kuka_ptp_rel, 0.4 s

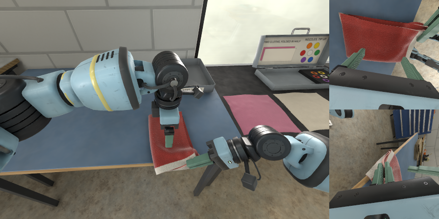R joints 70 60 -55 130 96 -47 50, 382 -100 835, 2 83 -55, 1 55 83, 7. L joints 121 8 -85 90 -91 95 -8, 480 -33 887, 0 0 -100, -100 1 0, 100. Torso joints 339. Base. Head -4 45. Camera 217 -6 1242, 71 -5 -71, -7 -100 0

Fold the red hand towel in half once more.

R: PTP_REL {A1 0.47, A2 -0.41, A3 -0.09, A4 0.40, A5 -0.69, A6 -0.21, A7 1.32}
R: GRIP(26.6)
